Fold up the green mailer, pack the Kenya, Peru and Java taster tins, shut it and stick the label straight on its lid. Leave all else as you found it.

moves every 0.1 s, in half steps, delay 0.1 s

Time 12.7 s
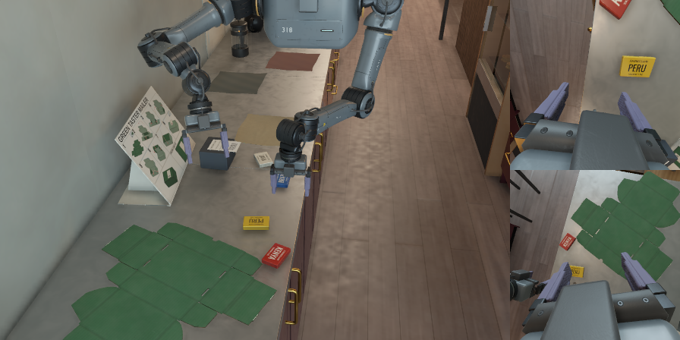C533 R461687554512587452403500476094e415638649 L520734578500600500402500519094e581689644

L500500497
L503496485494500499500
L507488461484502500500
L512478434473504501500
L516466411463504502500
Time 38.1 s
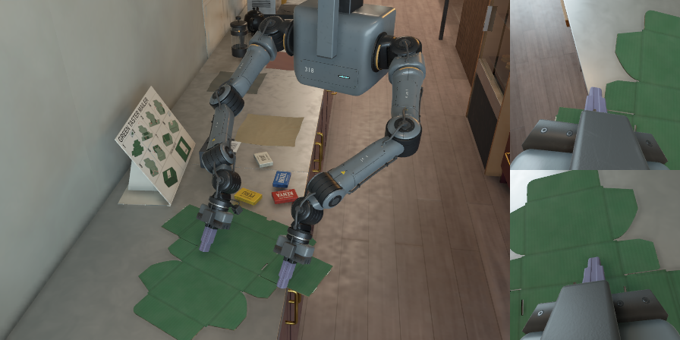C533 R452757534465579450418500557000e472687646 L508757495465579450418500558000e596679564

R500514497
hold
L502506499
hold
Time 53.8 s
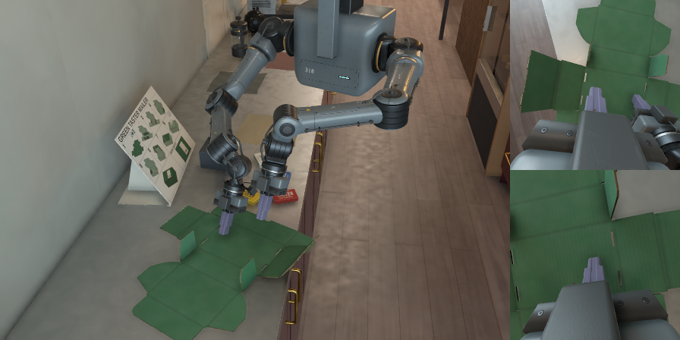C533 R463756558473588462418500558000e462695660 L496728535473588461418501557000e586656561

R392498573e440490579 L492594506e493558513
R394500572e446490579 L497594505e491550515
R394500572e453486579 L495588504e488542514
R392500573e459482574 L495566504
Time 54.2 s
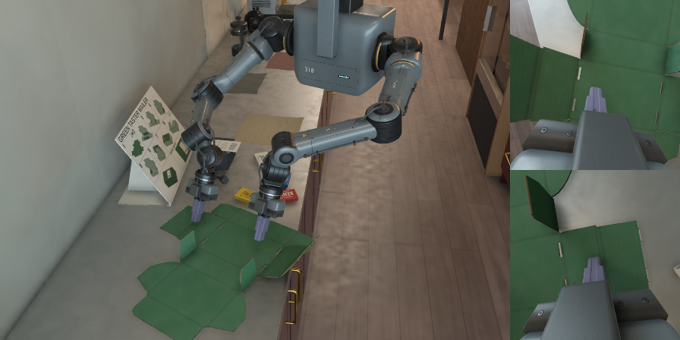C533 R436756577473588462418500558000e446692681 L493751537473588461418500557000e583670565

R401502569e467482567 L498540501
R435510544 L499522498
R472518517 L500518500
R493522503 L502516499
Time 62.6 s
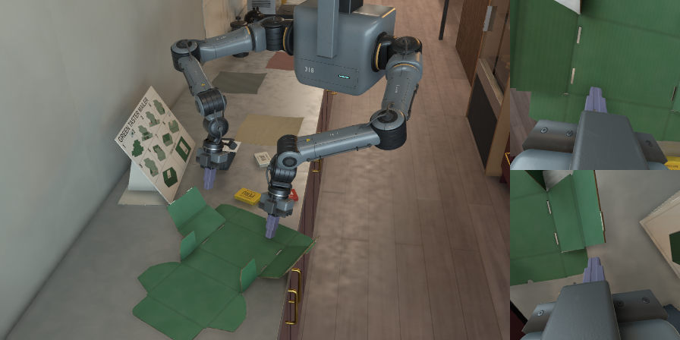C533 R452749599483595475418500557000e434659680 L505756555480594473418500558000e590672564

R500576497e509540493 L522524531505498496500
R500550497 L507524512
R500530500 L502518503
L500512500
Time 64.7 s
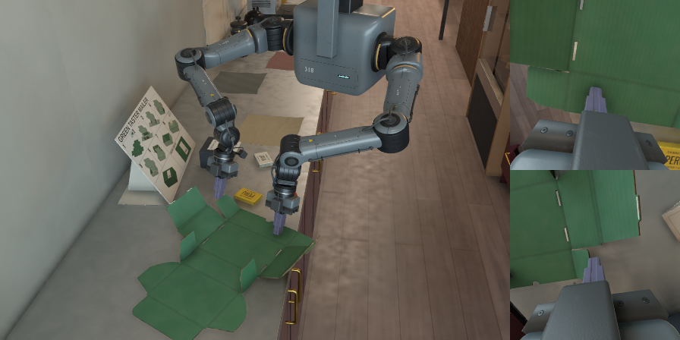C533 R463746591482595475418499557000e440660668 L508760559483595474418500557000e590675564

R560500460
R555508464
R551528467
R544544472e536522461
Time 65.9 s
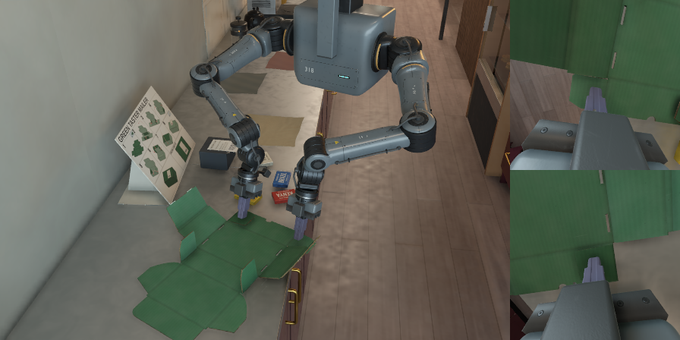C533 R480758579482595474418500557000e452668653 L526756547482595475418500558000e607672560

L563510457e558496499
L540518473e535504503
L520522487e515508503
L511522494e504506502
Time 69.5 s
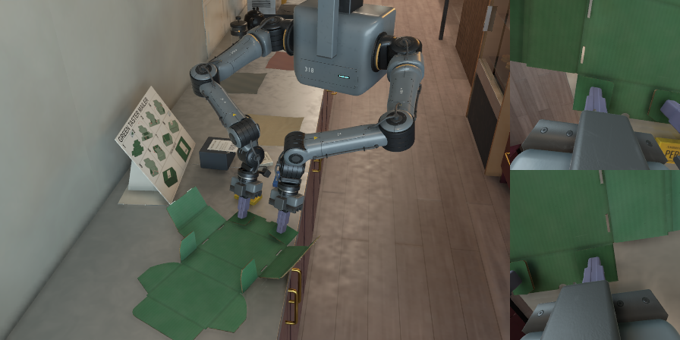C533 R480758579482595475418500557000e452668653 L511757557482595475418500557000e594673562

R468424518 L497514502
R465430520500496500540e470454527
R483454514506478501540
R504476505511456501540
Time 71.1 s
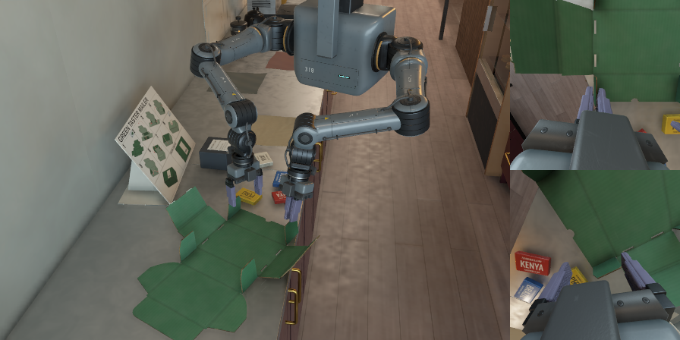C533 R484742579500600495427497432094e457647646 L518740552482595475438509578025e601656558

R533560481508460501500e553524455 L507490499492554483540
R540582476506476501500 L504492502492554483540
R526558484 L502494503492556486534
R508518494 L504494502492556486500
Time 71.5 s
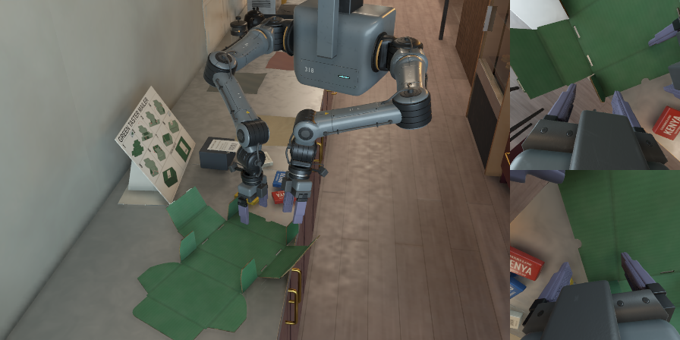C533 R491755576500600501443501418094e467653638 L519738552483596476472518594075e600653557

R499500498 L501496502490554485500
L500496503490554485500
L502498503492556486500e497482500
L501500502492556486500
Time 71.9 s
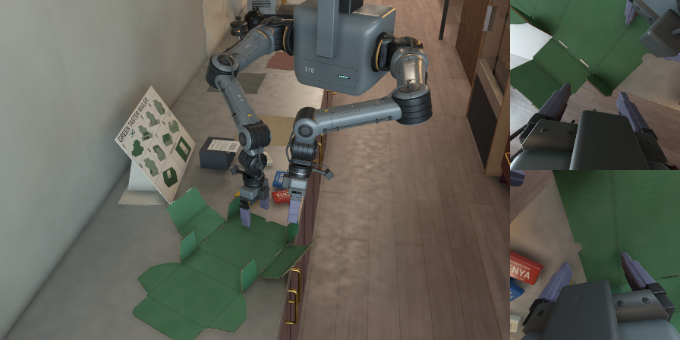C533 R491755575500600500443500418094e468654637 L520737553483596477516526595088e600650557

L498500501492552486500
L500502503493546488500
L500500503495530491500
L501500502499514496500
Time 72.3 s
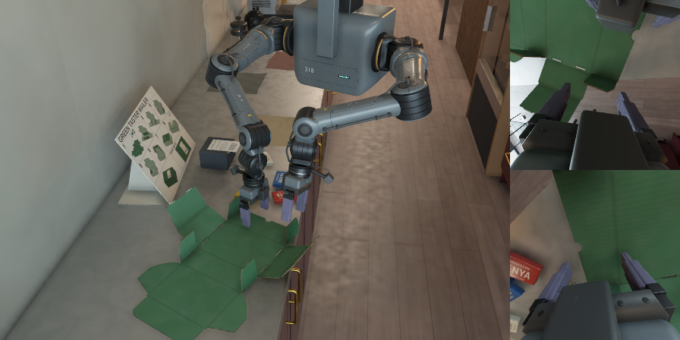C533 R491755575500600500443500418094e468654637 L520738553484596477553528580088e599646558

hold
hold
hold
hold
R498520501 L497520500
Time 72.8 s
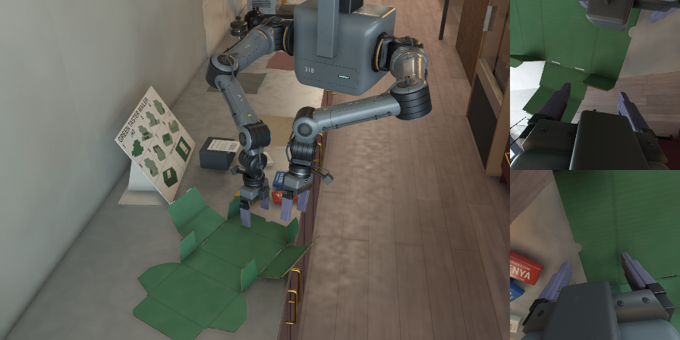C533 R491755575500600500443500418094e468654637 L520738553484596478555527579088e599646558

R498536501500498500500 L497540500
R500534503 L500548503e493522501
R500524500 L501544502e491516502
R500520500 L500526497
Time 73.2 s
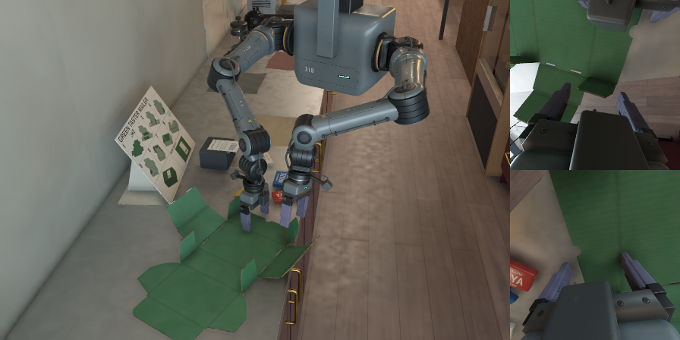C533 R491761575500600500443500418093e469658637 L520746554484596478555527579088e597651558

R501524502 L500508497
R500524503 L494496489
R501524504 L488492482
R501524504505500496500 L485482478
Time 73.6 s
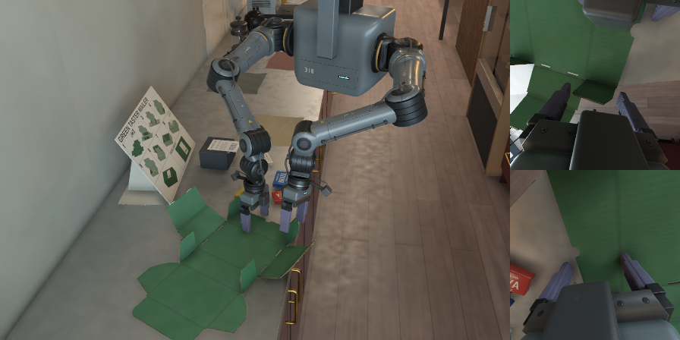C533 R491761575498600498443497418093e469658637 L518748552484596478555527579088e596651558

L488476479
L486472476
L482472471
L478474466
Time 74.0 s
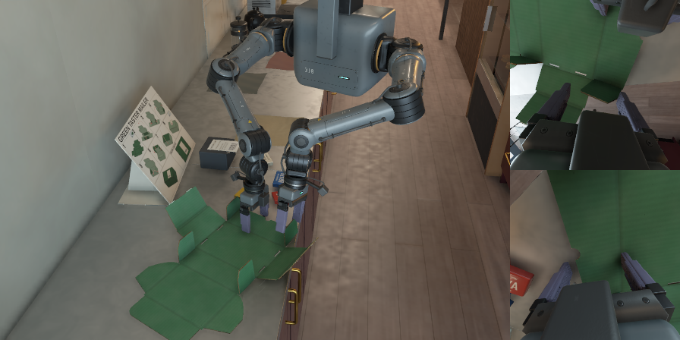C533 R491761574498600498443497418094e469658637 L516743548485596478555527579088e595649559

L476480463
L472484458
L471492454
L471504454
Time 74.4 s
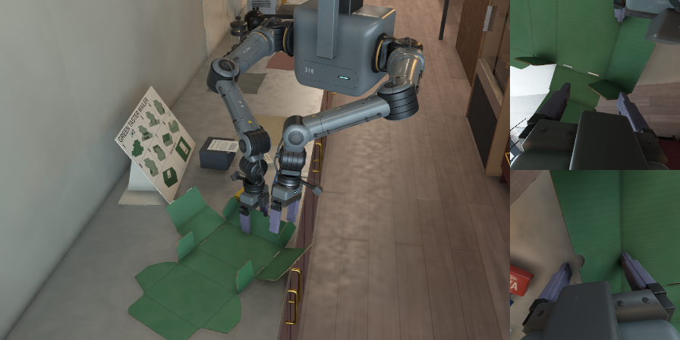C533 R491761574499600498443497418094e469658637 L511738541485597479555526579088e590647560

L472514456
L476522460
L482530468494500502500
L492532481
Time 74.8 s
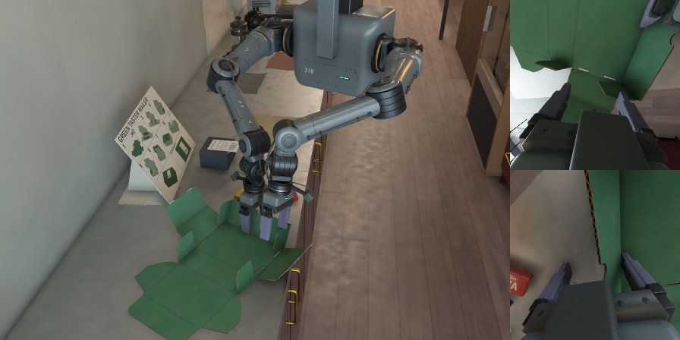C533 R491761574498600498443497418094e469658637 L504737531485597479555525579087e583648563

R503520510505498496460 L498532491
R501506504505498496460 L504530499
R496492498505498496460
R486490483
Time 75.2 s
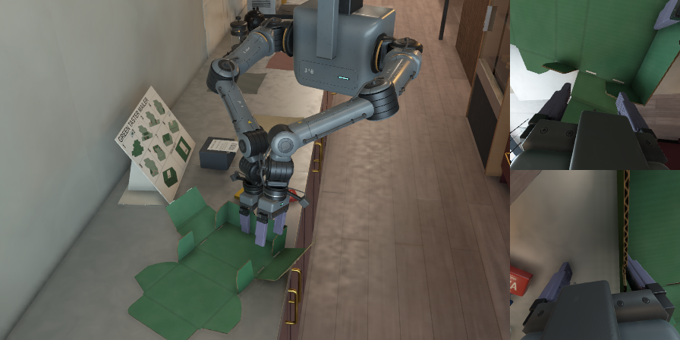C533 R490761574499600498443498418094e469658637 L501738528484596478555527579086e579649564

R479494471
R481502469500500500460
R483504475500500500460
R491502489500502500460
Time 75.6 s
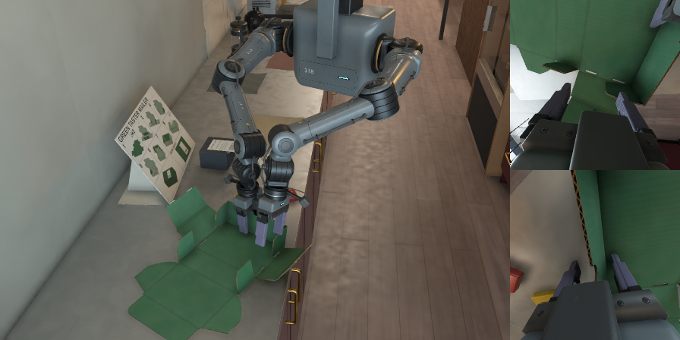C533 R485760567500600500443500418045e476659633 L501738528484596478554527579086e579649564

R500502500500502500462
R502502503500500500500
L505514503498500501503
L503490500e503486495
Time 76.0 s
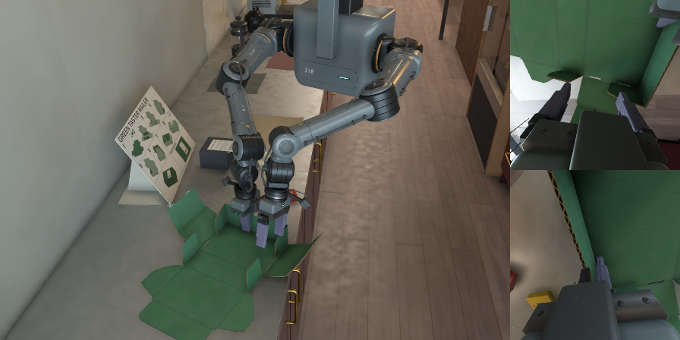C533 R485760566500600500444500417008e477659633 L502740528484596478555527579087e580650564

R500502503 L503470500
R511504517 L499472498
R522504534 L496492495500500500506
R528502544 L485506478505500496500
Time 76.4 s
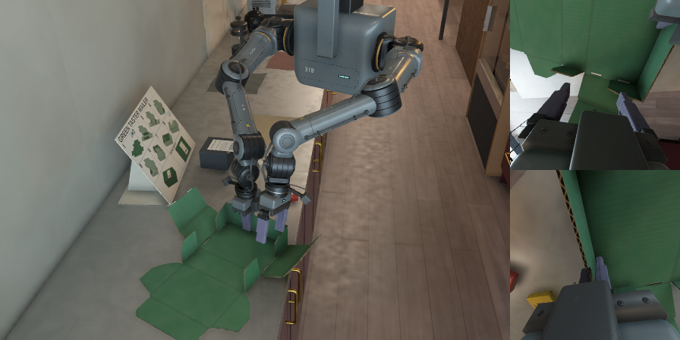C533 R486760567500600499443499418007e475659634 L502735528484596477555528579090e580647564

R529502543 L473514460508500494500
R527502540 L470528462506500495500
R527504540e477494516 L480542475505500496500
R520512528 L493534488
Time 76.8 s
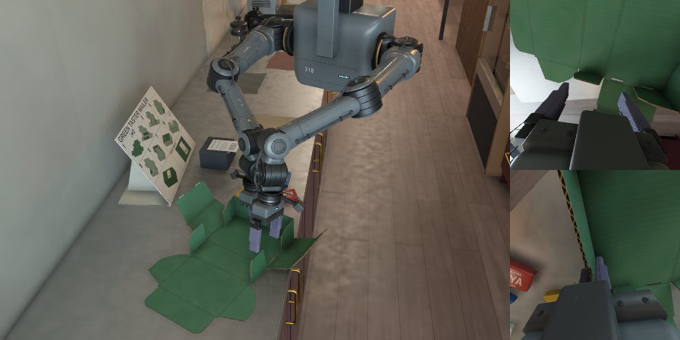C533 R492760577499600499443499418007e467657638 L497740520488598482555521580094e562655575

R507518512 L496512495
R505524506 L502502496e503494498
R505530506 Le505492493
hold
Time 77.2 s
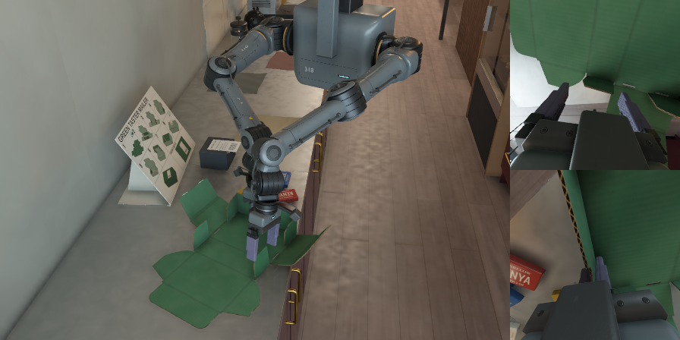C533 R493760578499600499443499418007e467657639 L496742519488598483556521580094e560655577

hold
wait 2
L505502503
L507502502
L507502502
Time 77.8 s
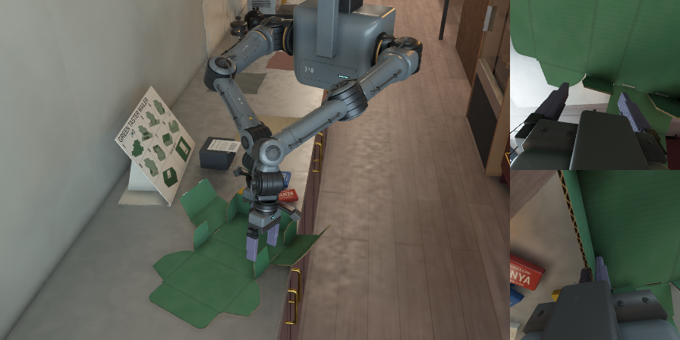C533 R493760578499600499443499418007e467657639 L496742519488598483555521581094e561655576

hold
hold
L504528499500502500500
L505556496
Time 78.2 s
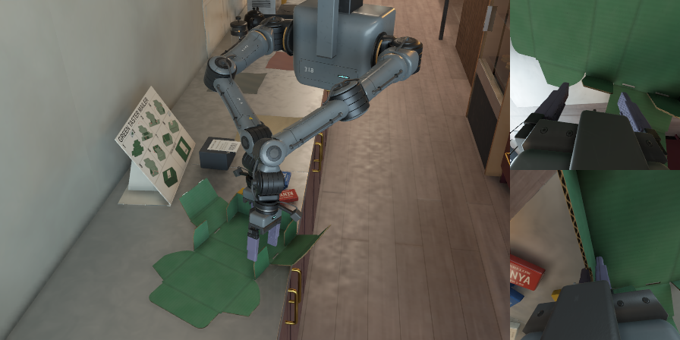C533 R493760578499600499443499418007e467657639 L496742519488598483555521581094e561655576

L503562500
L501550502
L501532502
L505518503e503504498
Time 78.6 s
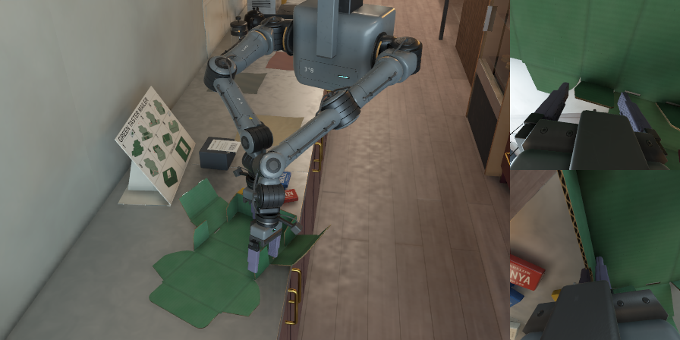C533 R493760578499600499443499418007e467657639 L496755519488598483556521580094e556667584

L516508513e534476460
L522494524502500499500e553460442
L517476525505500496500
L516472526509500493500
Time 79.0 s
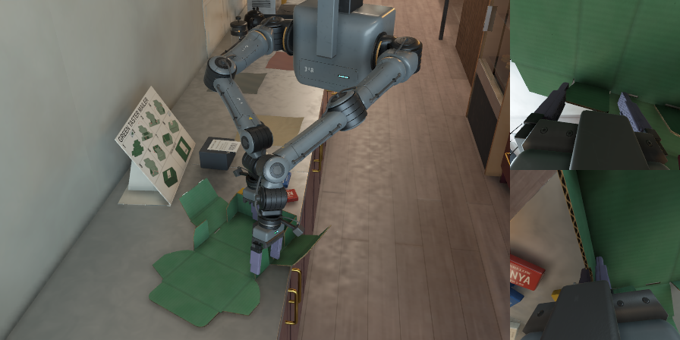C533 R493760578499600499443499418007e467657639 L498755520488598483556521580094e562662577

L517468528514500492500
L523468533517500489496
L527470537518500488500
L528476542518500488491
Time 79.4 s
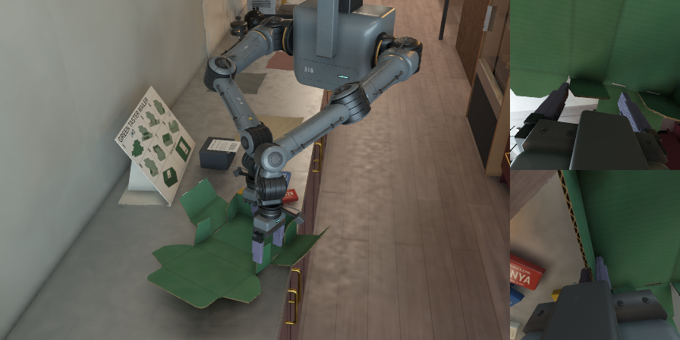C533 R493760578500600500443499418007e467657639 L500747524493599490557512582094e562657576

L533484545514500489500
L536492548509500493500
L539498548
L537506550505500496497
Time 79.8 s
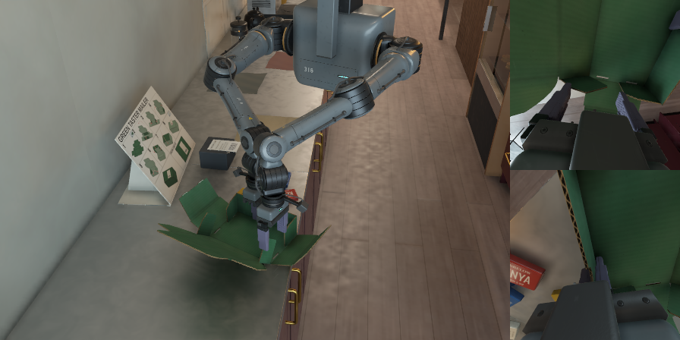C533 R493760578500600500443499418007e467657639 L506741532498600498557503582085e570650569

L536512548
L532516543505502496490
L525520531e517500489
L517520522503500498491
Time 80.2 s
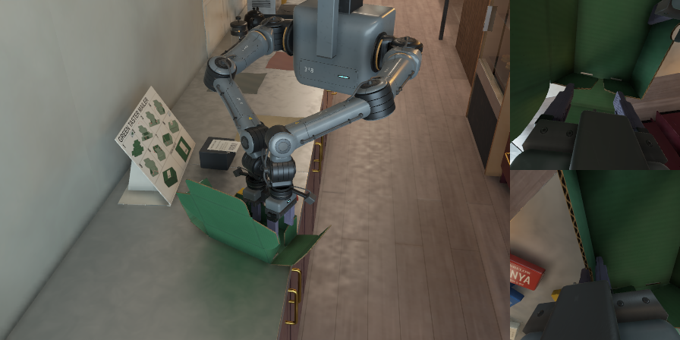C533 R493760578500600499443499418007e467657639 L511741540499600498557502582073e578650565

L513524513
L506526508
hold
L507526505
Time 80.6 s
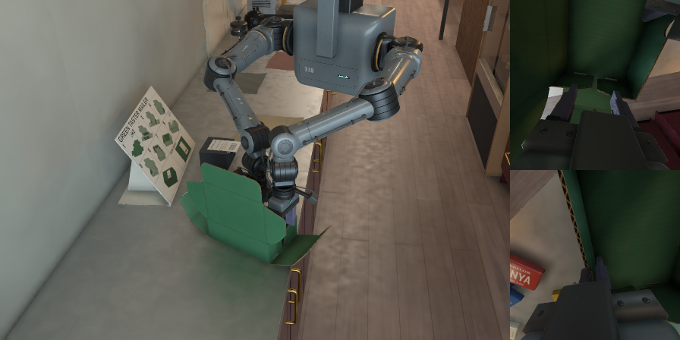C533 R493760578500600500443499418007e467657639 L512743542499600499557502582063e579649564

hold
hold
R504518505500500500519
R502508503
R501504502
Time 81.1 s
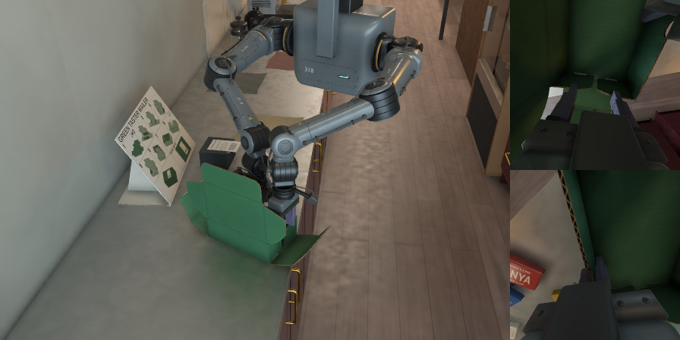C533 R493760578500600500443500418008e467657639 L512743542499600499557502582063e580650564

R501496502
R497444502
R489394506499502498500
R478384510498512494500e455426531
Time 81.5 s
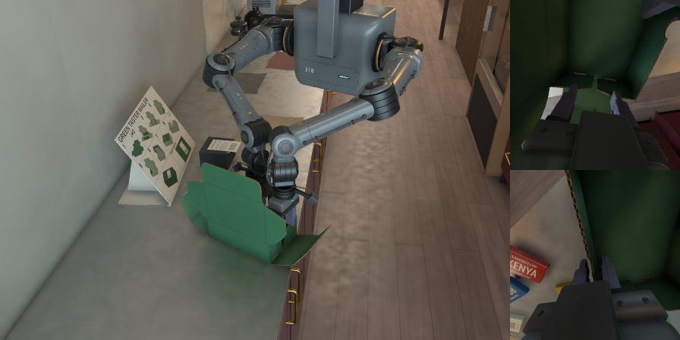C533 R492748579500600499443499418026e463650641 L512743542499600499557501582063e579650564

R464402516495524491500e451428541
R448434518493538488500e439452559
R437458520489550483500
R433468522489554480500
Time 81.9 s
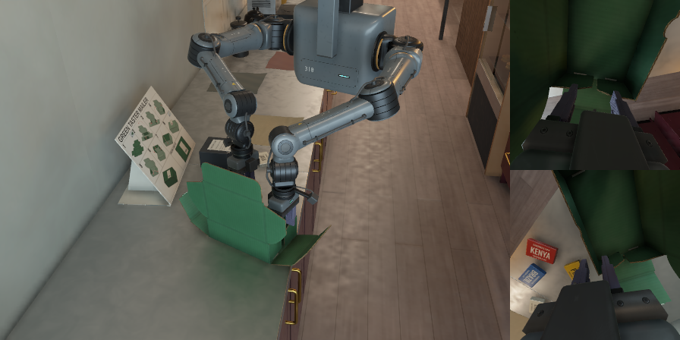C533 R483733582507600493426501433026e454640649 L512743542499600499557501582063e579649564

R432468521489554480500
R429476521488554482500
R424480520488554482500
R415488522488554482500
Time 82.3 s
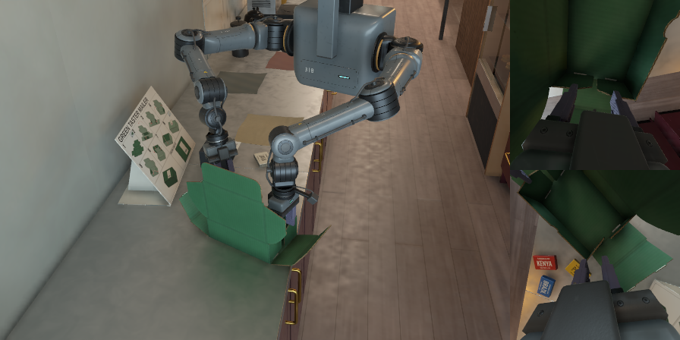C533 R465725586516596477404510474026e437643673 L512743542499600499557501582063e579650564

R409498521488552482500
R405504522489552483500
R402508522489554483500
R399510521488554482500
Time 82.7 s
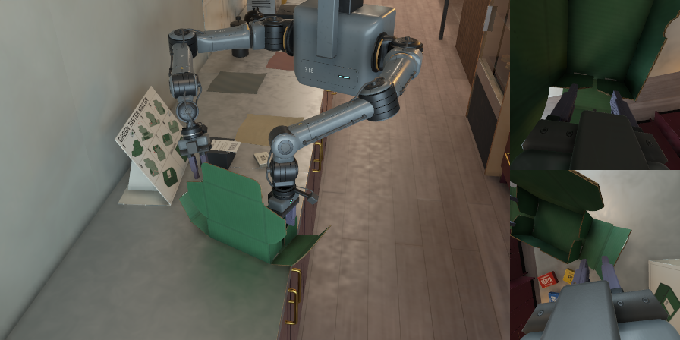C533 R447725590516592463403521508026e431647686 L512743542499600499557501582063e579650564

R402518522488550482500
R423552518487538480500
R447592514485522478500e498546527
R475608507488506482500
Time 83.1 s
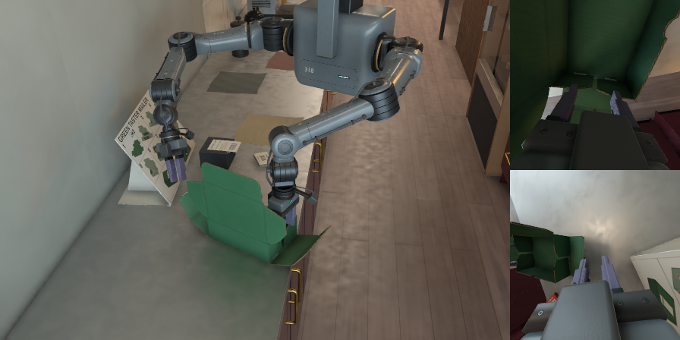C533 R426736594517584448416540537026e429657701 L512743542499600499557501582063e579650564

R495600504490496487500
R509574498
R510542497
R509518495499500498500
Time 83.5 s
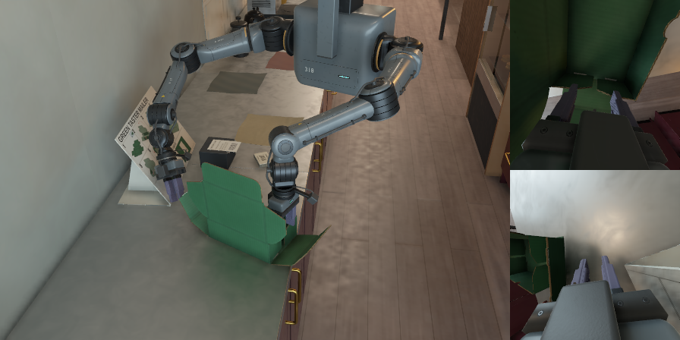C533 R426751594523580445418546534026e430665699 L512743542499600499557501582063e579650564

hold
hold
hold
R519496492501500502508
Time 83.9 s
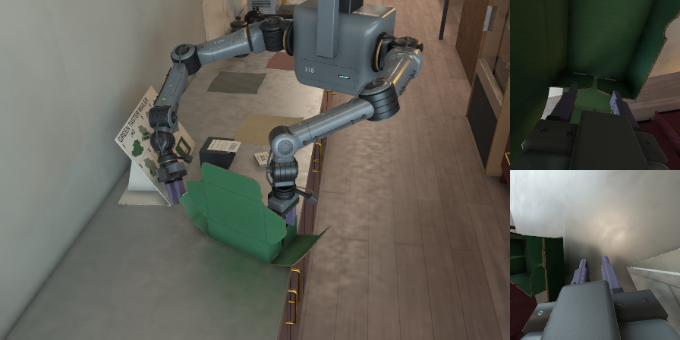C533 R427753593523580445418547534026e431666698 L512743542499600499557501582063e579650564

R535488480500500500528
R537476476
R529468479499498498531
R536460474498498497500
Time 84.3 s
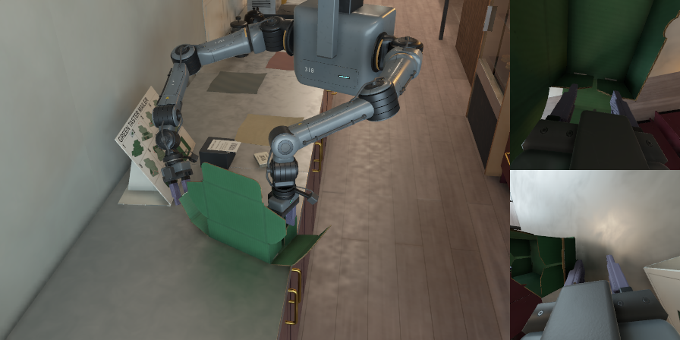C533 R434748588523580444418547533058e431665696 L512743542499600499557501582063e579650564

R546460468499498496500e502486483
R557470462e504488473
R564482459e507494464
R566494460
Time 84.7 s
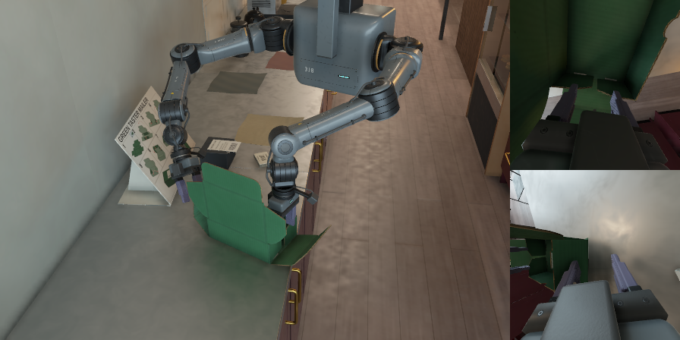C533 R443741581525579444419549532060e431663693 L512743542499600499557501582063e579650564

R563504463
R559510465504502505500
R558514469509506511500
R551520474511508517500
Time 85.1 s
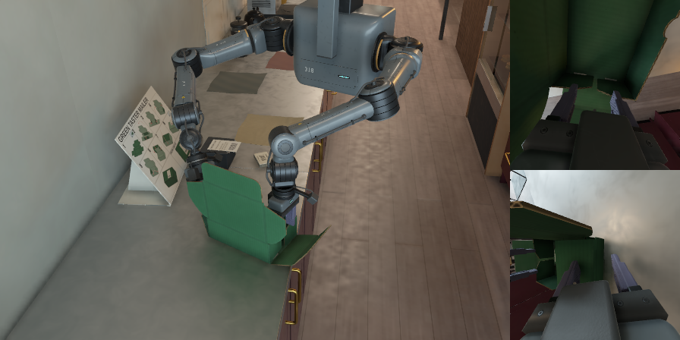C533 R458741571521581445418545535060e435665681 L512743542499600499557501582063e579650564

R543526481512506518494
R538528493511506514500
R532526502509506511486e517500466
R517530509506502508500e511500478
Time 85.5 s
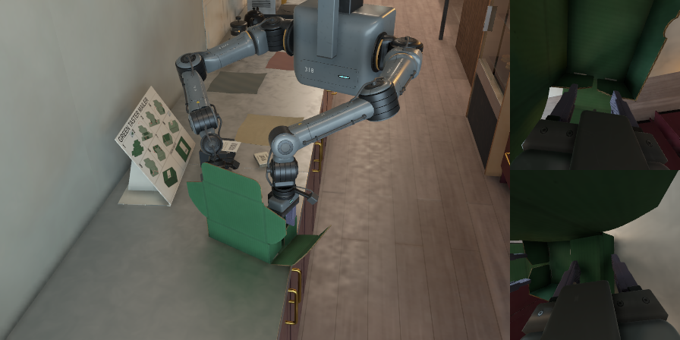C533 R466745567511586450416535542060e438665673 L512743542499600499557501582063e579650564

R503530507504500505484
R507536505505500503500
R505540503506504508500
R501538502512508516500
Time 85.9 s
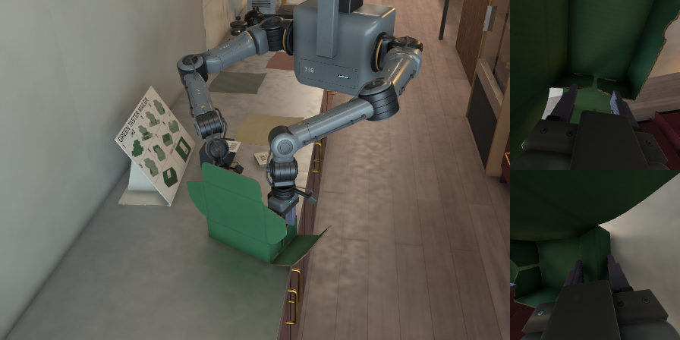C533 R466751568503588453415527545044e441666668 L512743542499600499557501582063e579650564

R501534502517512522490
R500524500517512525472
R504520499516510523500
R506518501512508516500
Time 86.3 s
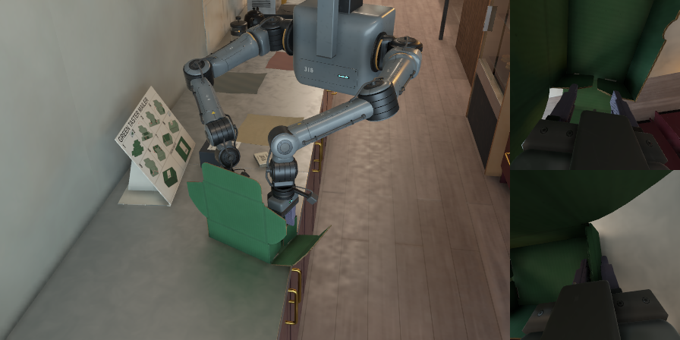C533 R463755569482592466417504555019e449666657 L512743542499600499557501582064e579649564

R499516506510508513500
R492516512510506513500
R487516516510506513500
R487514516506506511500
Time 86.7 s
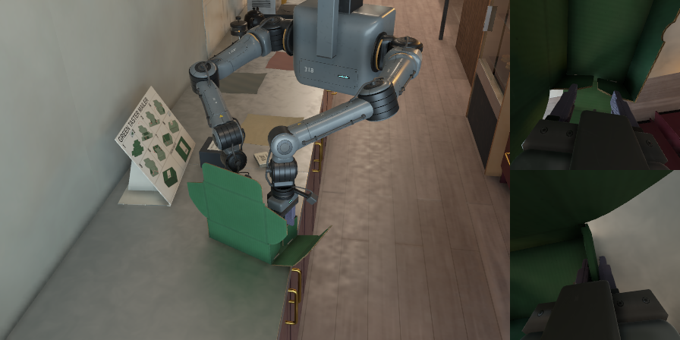C533 R462756570474593472419495558018e452666653 L512743542499600499558501582064e579650564

R488512514505504509500
hold
R492512512
R490522513e505502496
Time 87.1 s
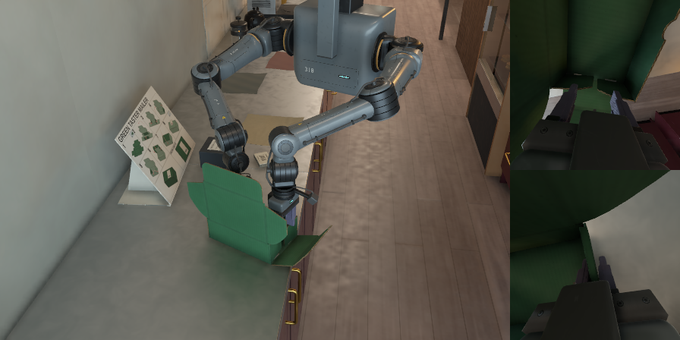C533 R462756570471592474420491559018e453666651 L512743542499600499558501582064e579650564

R488532514
R488536514504502502500
R488536517
R488536517
